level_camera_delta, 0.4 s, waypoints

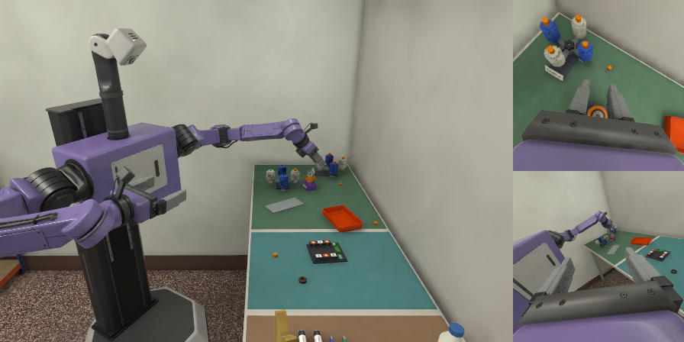R -229 360 747, 49 7 87, 86 12 -50, 94. L 266 542 1395, 61 76 24, 36 0 -93, 34. Camera 667, -1 39 92, 100 1 0

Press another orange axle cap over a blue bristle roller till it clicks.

R500500500 L611560505500500500500
